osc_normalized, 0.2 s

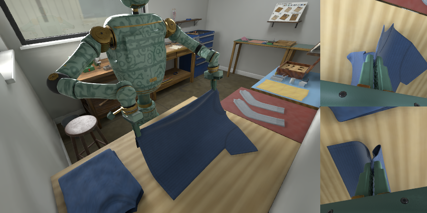R 417 -320 209, 19 0 -98, -98 1 -19, 5. L 420 305 210, 20 1 -98, 98 0 20, 4. Base. Camera 872 -544 692, -64 52 -56, 65 75 -5

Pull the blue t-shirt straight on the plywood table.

[-0.010, -0.005, 0.090, 0.000, -0.029, 0.000, 0.89, -0.007, 0.002, 0.089, -0.002, -0.027, 0.000, 1.00, 0.000, 0.000, 0.000]
